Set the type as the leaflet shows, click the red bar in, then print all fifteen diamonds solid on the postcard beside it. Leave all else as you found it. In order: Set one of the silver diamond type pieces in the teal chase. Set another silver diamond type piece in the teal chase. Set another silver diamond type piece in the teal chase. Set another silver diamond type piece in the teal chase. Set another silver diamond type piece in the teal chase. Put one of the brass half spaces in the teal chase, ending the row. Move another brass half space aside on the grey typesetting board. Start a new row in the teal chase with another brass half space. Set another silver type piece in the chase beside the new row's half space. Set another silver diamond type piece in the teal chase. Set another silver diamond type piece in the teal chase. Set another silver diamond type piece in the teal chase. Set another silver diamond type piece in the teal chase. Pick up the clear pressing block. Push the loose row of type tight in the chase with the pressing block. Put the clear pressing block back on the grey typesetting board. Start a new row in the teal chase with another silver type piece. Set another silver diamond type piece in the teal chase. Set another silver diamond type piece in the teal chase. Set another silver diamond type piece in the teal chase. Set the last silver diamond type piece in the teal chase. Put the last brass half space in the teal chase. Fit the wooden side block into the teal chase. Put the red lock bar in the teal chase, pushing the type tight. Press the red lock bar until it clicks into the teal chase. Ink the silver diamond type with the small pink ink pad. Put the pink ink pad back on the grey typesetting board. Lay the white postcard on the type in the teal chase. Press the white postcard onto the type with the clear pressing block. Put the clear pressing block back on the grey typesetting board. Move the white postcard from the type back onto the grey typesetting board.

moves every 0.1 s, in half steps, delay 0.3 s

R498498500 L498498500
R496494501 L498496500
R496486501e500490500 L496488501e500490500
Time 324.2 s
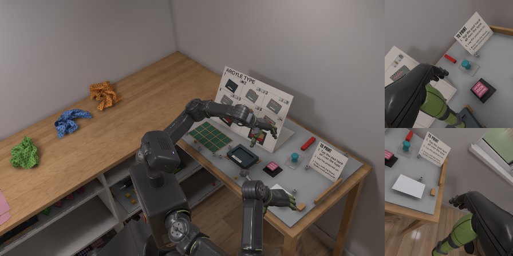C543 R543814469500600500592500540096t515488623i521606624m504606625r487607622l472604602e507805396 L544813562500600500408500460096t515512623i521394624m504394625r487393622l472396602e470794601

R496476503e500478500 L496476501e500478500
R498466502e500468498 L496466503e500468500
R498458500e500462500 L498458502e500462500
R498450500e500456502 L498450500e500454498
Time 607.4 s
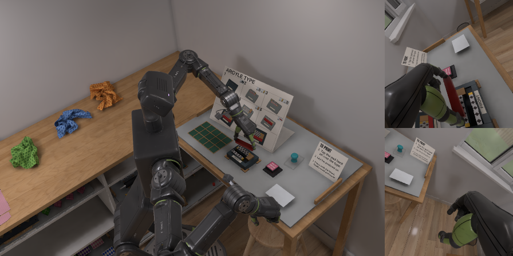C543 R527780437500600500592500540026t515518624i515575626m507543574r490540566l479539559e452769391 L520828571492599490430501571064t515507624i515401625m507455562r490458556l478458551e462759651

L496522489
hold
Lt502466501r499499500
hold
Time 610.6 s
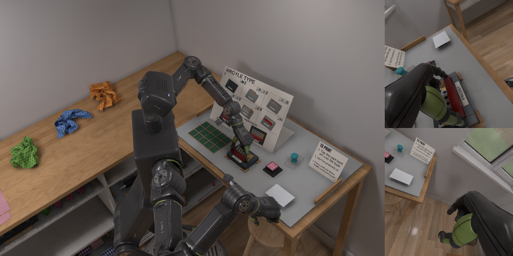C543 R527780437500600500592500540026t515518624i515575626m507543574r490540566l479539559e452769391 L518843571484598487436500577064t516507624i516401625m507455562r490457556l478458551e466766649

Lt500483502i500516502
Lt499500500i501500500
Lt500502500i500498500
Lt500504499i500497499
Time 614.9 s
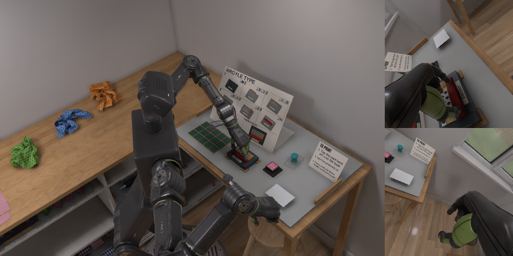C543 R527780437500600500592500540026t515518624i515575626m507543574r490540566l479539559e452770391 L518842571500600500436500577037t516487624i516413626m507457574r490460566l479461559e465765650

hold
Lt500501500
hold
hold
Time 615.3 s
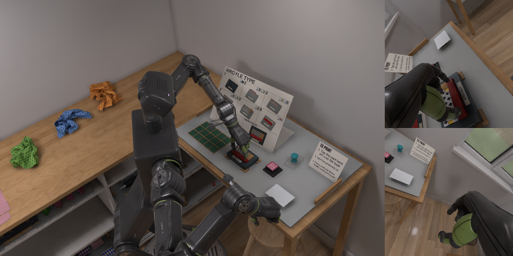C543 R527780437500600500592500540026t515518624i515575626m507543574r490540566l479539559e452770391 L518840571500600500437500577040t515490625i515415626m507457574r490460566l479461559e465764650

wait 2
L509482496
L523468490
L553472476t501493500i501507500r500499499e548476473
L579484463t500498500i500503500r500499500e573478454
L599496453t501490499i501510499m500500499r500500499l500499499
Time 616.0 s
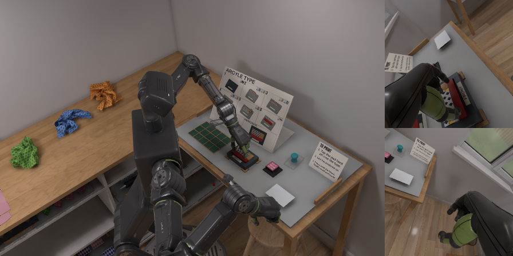C543 R527780437500600500592500540026t515518624i515575626m507543574r490540566l479539559e452770391 L519837570500600500436500577040t515491625i515415626m507457574r490460566l479461559e466762649

L603506451500502500500t500502500i500499500m500500501r500500501l500499500
L591512455
L575518464l500500501
L555518476i500498500
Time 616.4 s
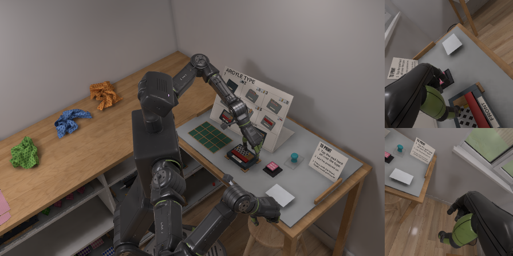C543 R527780437500600500592500540026t515518624i515575626m507543574r490540566l479539559e452770391 L534835563500600500437500577033t515486624i515420625m507456574r490460566l479461559e479760641

L538516485
L521510492
hold
hold
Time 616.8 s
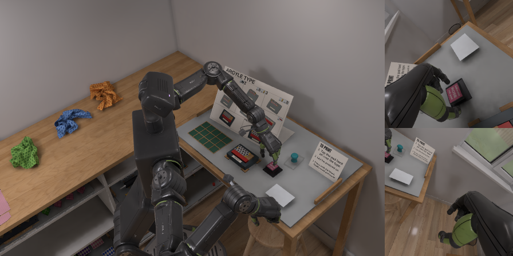C543 R528780437500600500592500540026t515518624i515575626m507543574r490540566l479539559e452770391 L551839555499600500437499578036t515489625i515418626m507457575r490460566l478461560e491764629

hold
hold
L498508502
L498516502e503500495
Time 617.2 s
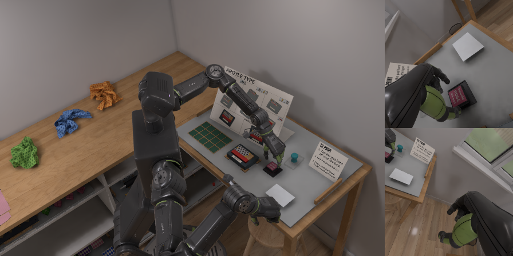C543 R527780437500600500592500540026t515518624i515575626m507543574r490540566l479539559e452770391 L554840553500600500437500578036t515489625i515418626m507457575r490460567l478461560e493765627

L498522500e505504495
L498522500500498500500
L496520501
L496514503
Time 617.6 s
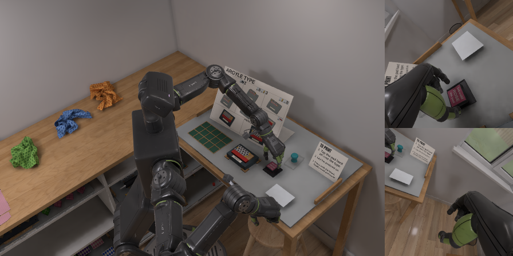C543 R527780437500600500592500540026t515518624i515575626m507543574r490540566l479539559e452770391 L554843553500600500437500578036t515489625i515418626m507457575r490460567l478461560e494766626

L498508502
L498504502
L498500500
hold
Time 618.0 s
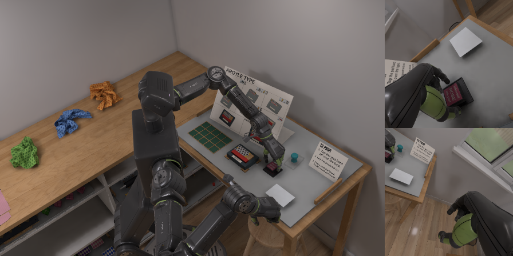C543 R527780437500600500592500540026t515518624i515575626m507543574r490540566l479539559e452770391 L554847553500600500437500577036t515489625i515418626m507457575r490460567l478461560e494768625

Lt500495500i500505500
hold
Lt500495500i500505500
Lt500496500i500505500
Lt500496500i500505500
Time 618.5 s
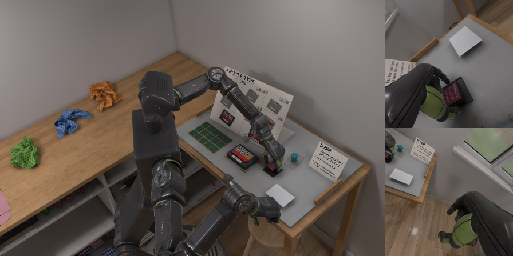C543 R527780437500600500592500540026t515518624i515575626m507543574r490540566l479539559e452770391 L554847553500600500437500577033t515487625i515420626m507457575r490460567l478461560e494768625

Lt500496500i500506500
Lt500486497i501514497m500500498r500500498l501500499
Lt502470492i504529491m500500497r500500497l501500497
Lt504458484i506540483m500500497
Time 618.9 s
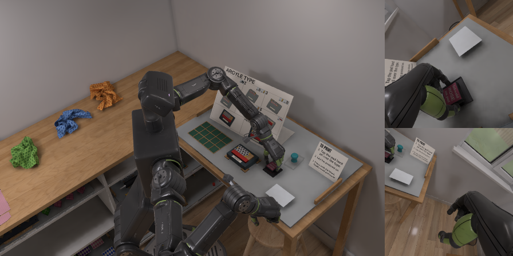C543 R527780437500600500592500540026t515518624i515575626m507543574r490540566l479539559e452770391 L554847553500600500437500577027t515483625i515425626m507457575r490460566l478461560e494768625

Lt504459485m500500497r500500497l501500497
Lt504458484i505541482m500500497r500500497
Lm500500497l500500498
Lm500500497r500500497l500500498
hold
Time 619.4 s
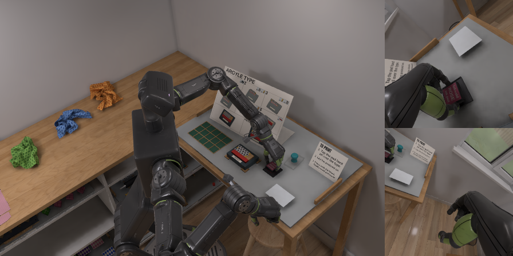C543 R527780437500600500592500540026t515518624i515575626m507543574r490540566l479539559e452770391 L554847553500600500437500577024t515481624i516427625m507456571r490460563l479461556e494768625

Lt505459484m500500497r500499497l500499498
L494488503
L491468508t506459484m500500497r500499498l500499498
L477450520
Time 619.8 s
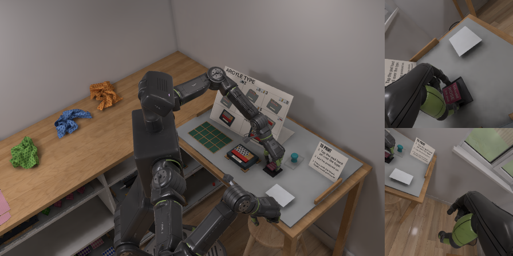C543 R527780437500600500592500540026t515518624i515575626m507543574r490540566l479539559e452770391 L554847553500600500437500577024t514480624i517426626m507456567r490460560l479461554e494768625

L456442537m500499498r500499498l500499498
L434444553
L420450565e423466569
L413462571m500499499r499498499e415474566
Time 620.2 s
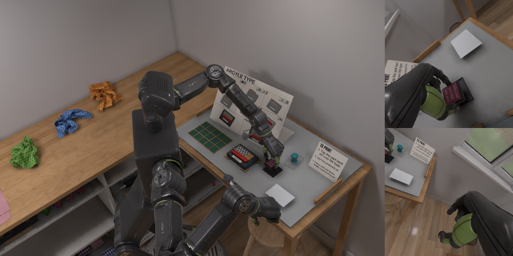C543 R528780437500600500592500540026t515518624i515575626m507543574r490540566l479539559e452770391 L552842555500600500436500577024t515480624i517426626m507456564r490459558l478459552e492765628

L413476571
L418492566
L429508556
L445518545
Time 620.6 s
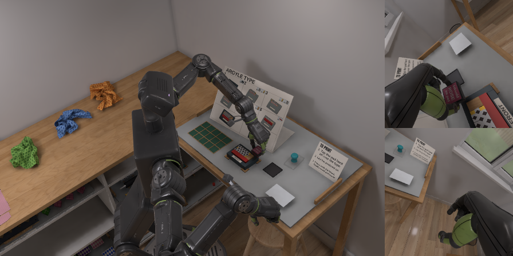C543 R527780437500600500592500540026t515518624i515575626m507543574r490540566l479539559e452770391 L534831570501600500436500577024t516480624i517426626m507455563r490457556l478459551e471758646

L461524532
L475520519
L489510508
hold
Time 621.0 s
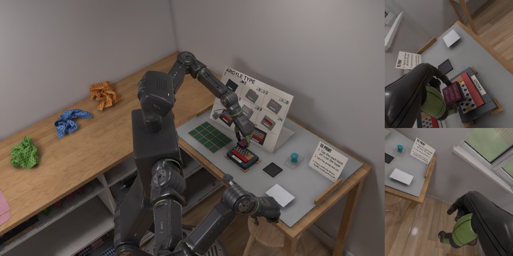C543 R527780437500600500592500540026t515518624i515575626m507543574r490540566l479539559e452770391 L521833581500600500436500577025t516480624i517426626m507455562r489457556l478459551e457762653

hold
Lt506459484
L498502500
L498512502
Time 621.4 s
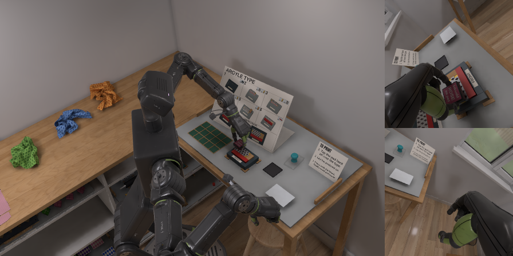C543 R527780437500600500592500540026t515518624i515575626m507543574r490540566l479539559e452770391 L519835583500600500436500577025t516480624i517426626m507455562r489457556l478459551e455762654

L498522502
L498524500
L500520500
L498520502
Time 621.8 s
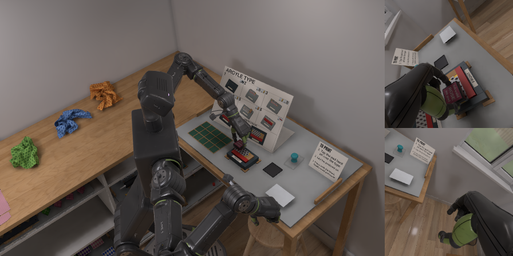C543 R527780437500600500592500540026t515518624i515575626m507543574r490540566l479539559e452770391 L519836583500600500436500577025t517480624i517427625m507455562r489457556l478459551e456763653

hold
L496520503t502458484
L498516502
L497508505
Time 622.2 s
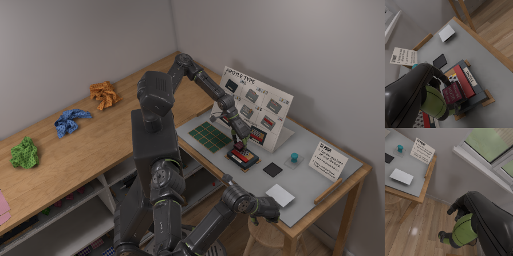C543 R527780437500600500592500540026t515518624i515575626m507543574r490540566l479539559e452770391 L519838582501600500436500577025t518481624i517427625m507455562r489457556l478459551e457764653

L497500505
L498494502e498494500
L496492499e500488500
L486494492e498496500
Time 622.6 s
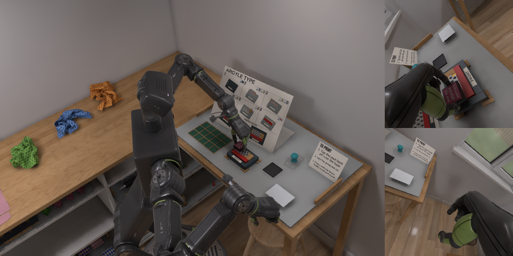C543 R527780437500600500592500540026t515518624i515575626m507543574r490540566l479539559e452770391 L519838582500600500436500577025t516481624i517427625m507455562r489457556l478459551e456764653

L484502491e496502503
L491514496e504506499
L498516498
L498520500
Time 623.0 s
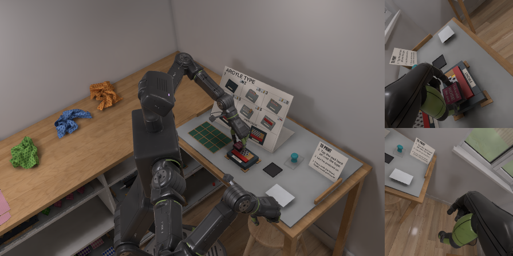C543 R527780437500600500592500540026t515518624i515575626m507543574r490540566l479539559e452770391 L517838581500600500437500577025t515481624i517427625m507455562r489457556l478459551e456763653

L498520502
hold
L496516503
L496508503
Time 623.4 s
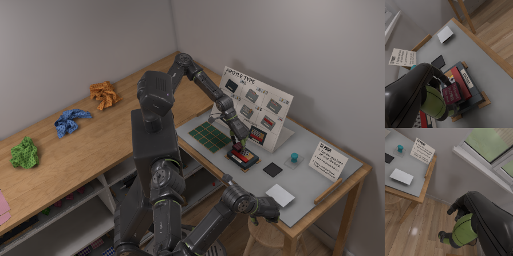C543 R527780437500600500592500540026t515518624i515575626m507543574r490540566l479539559e452769391 L518839581501600500436500577025t515481624i517428625m507455562r489457556l478459551e457763653

L498500502
L498494502
L505492495
L517492481
L518502476
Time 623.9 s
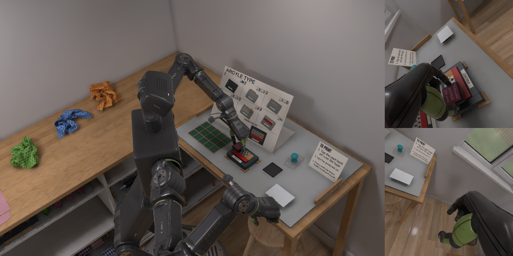C543 R527780437500600500592500540026t515518624i515575626m507543574r490540566l479539559e452770391 L517838581499600500436499577025t514481624i517427625m507455562r489457556l478459551e456763653

L510514488
L502518498
L496518503
L497520505
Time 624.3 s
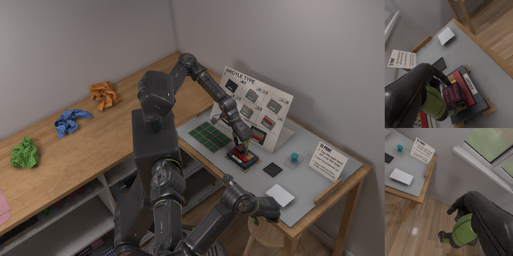C543 R527780437500600500592500540026t515518624i515575626m507543574r490540566l479539559e452770391 L521838577500600500437500577025t514481624i517428625m507455562r489457556l478459551e462763651

hold
L499516504
L497508505
L497500505
L498494502
